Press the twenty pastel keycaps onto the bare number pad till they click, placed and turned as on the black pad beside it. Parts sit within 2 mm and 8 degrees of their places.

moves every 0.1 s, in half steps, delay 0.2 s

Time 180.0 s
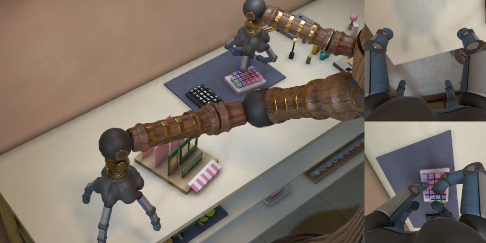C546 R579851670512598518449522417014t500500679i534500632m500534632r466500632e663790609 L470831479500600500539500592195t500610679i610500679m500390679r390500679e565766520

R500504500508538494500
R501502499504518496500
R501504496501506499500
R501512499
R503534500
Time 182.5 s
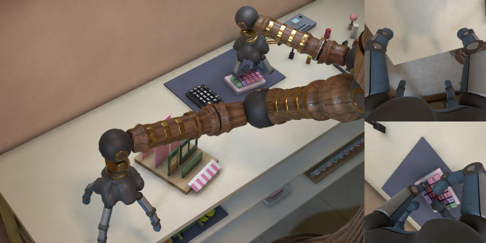C546 R583855667523596518427529439015t500500679i534500632m500534632r466500632e659792604 L470831479500600500539500592195t500610679i610500679m500390679r390500679e565767520

R519490468t500501499
R517498467
R511508477
R507518490
R506532497
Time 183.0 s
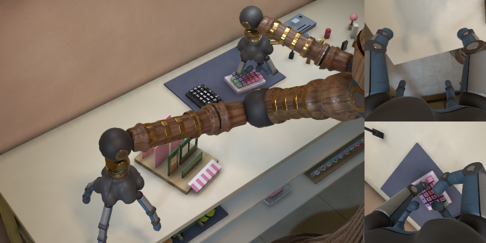C546 R587853661522596519426529439015t500499679i534500632m500534632r466500632e661795596 L470830478500600500539500592195t500610679i610500679m500390679r390500679e565766520

R504542498
R503536497t500500501
Rt500499501
R496508493t500498502
R494480489t500495503
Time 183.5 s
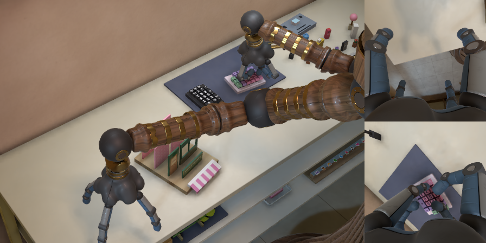C546 R588856662523595520426530440011t500504677i534500632m500534632r466500632e661795595 L470831478500600500539500592195t500610679i610500679m500390679r390500679e565766520

R491474481
R486480471t500499500
R488496472
R495512485
R501532496
